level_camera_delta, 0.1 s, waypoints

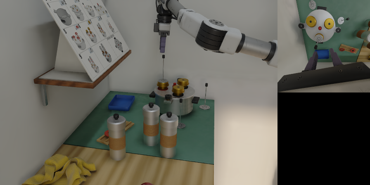R 105 316 1292, -5 100 2, -2 2 -100, 40. Base. Camera 633, 0 38 92, 100 1 0

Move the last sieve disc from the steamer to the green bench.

R510496528500499495501 B500500500
